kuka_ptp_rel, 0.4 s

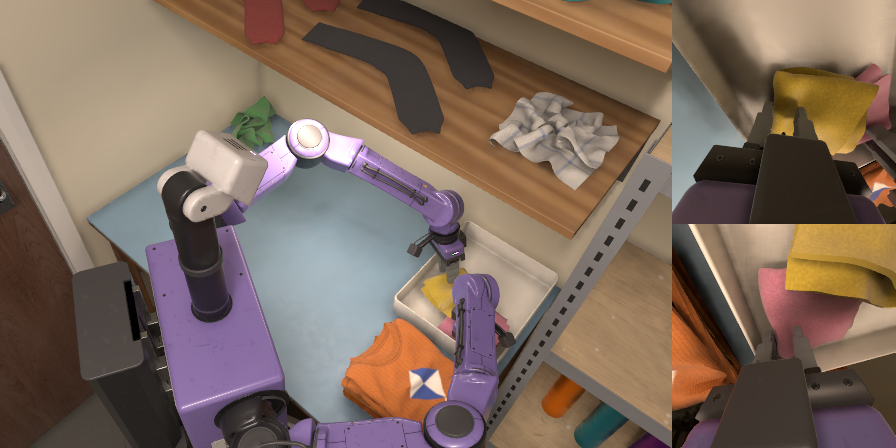R joints 101 23 71 83 -64 -86 -35, 587 -78 44, 20 -3 -98, 85 50 16, 27. L joints 107 25 58 75 -46 -65 57, 626 109 43, 16 -22 -96, -3 -98 22, 33. Torso joints 641. Base. Camera 33 -549 1189, 25 59 -76, 94 -35 4

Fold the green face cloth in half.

R: PTP_REL {A1 3.29, A2 0.07, A3 0.67, A4 0.54, A5 3.79, A6 -2.82, A7 0.73}
R: GRIP(30.3)
L: PTP_REL {A1 2.47, A2 1.81, A3 1.75, A4 0.71, A5 1.90, A6 -4.35, A7 0.92}
